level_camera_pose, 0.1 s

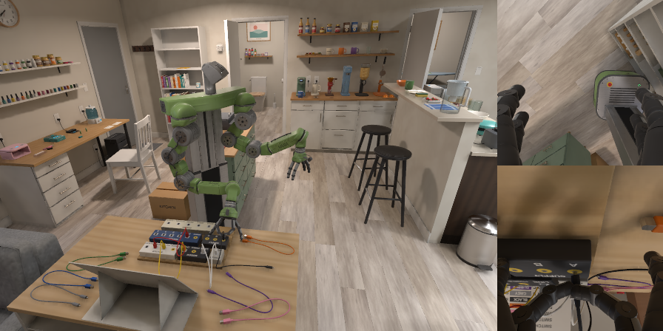R -153 939 1135, -15 75 -65, 98 5 -18, 126, tips 16 -89 139, 18 82 143, -18 -4 133, -18 -15 139. L 287 786 1526, 0 100 0, -79 0 -62, 126, tips 18 74 147, 18 -74 147, -18 -74 147, -18 74 147. Base. Camera 1775, -2 43 90, 100 4 0
R462735534485575435598505482126t500500500i500500500m500500500r500500500 L572696631500600500421500438126t500500500i500500500m500500500r500500500 B500500500

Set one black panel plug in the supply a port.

R461736534487575435598502483126t511515508m500492493r500511496 L571696631500600500421500438126
